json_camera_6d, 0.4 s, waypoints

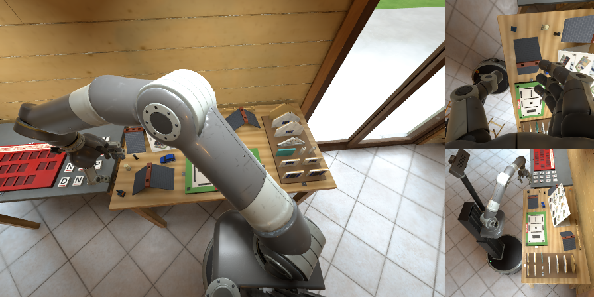R -431 68 679, 2 47 88, 3 -88 47, 70, tips 0 -48 176, 30 45 178, 0 45 178, -30 45 178. Base. Head 1 57. Camera 900, 0 -55 -83
{"arm": {"position": [-0.431, 0.068, 0.679], "rotation": [-0.999, -0.011, 0.033, 0.025, -0.880, 0.474], "gripper": 0.070, "thumb": [0.000, -0.048, 0.176], "index": [0.030, 0.045, 0.178], "middle": [0.000, 0.045, 0.178], "ring": [-0.030, 0.045, 0.178]}, "base": [0.000, 0.000, 0.000], "head": [0.023, 0.988]}

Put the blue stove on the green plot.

{"arm": {"position": [-0.511, 0.115, 0.732], "rotation": [-0.987, -0.136, 0.089, 0.162, -0.874, 0.459], "gripper": 0.069, "thumb": [0.000, -0.048, 0.176], "index": [0.030, 0.046, 0.178], "middle": [0.000, 0.046, 0.178], "ring": [-0.030, 0.046, 0.178]}, "base": [0.000, 0.000, 0.000], "head": [0.023, 0.988]}
